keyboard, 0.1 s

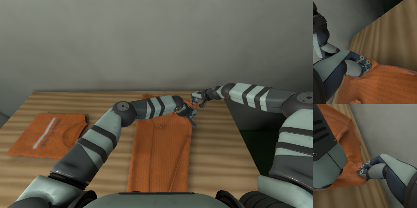R 242 592 468, 0 100 -1, -50 1 87, 0, tips 14 36 105, 18 47 107, 3 42 106, -9 34 100. L 206 625 371, 1 100 -1, -75 0 -66, 0, tips 12 -43 101, 22 -42 105, 3 -40 105, -10 -43 102. Base. Head 0 52. Camera 687, 0 79 61, 100 0 0

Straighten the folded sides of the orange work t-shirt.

R> d3 f5 L> d1 f1 e1 z32 thumb 0 7 0 index -1 -10 -1 middle 0 -1 -2 ring 0 -11 1
